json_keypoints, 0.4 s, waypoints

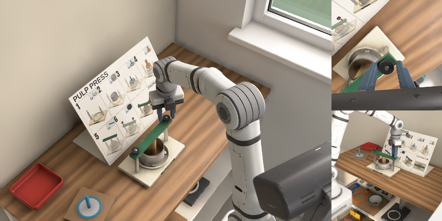R 508 -180 955, -1 0 -100, -57 -82 1, 35. Base. Camera -70 598 2061, 40 -54 -74, -80 -60 1
{"arm": {"points": [508.7, -179.9, 1075.4, 523.6, -157.7, 955.3, 492.1, -202.9, 955.6]}, "base": [0.0, 0.0, 0.000]}

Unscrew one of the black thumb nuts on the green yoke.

{"arm": {"points": [508.6, -179.6, 1073.3, 529.7, -163.2, 953.2, 485.4, -196.0, 953.5]}, "base": [0.1, -0.1, 0.001]}
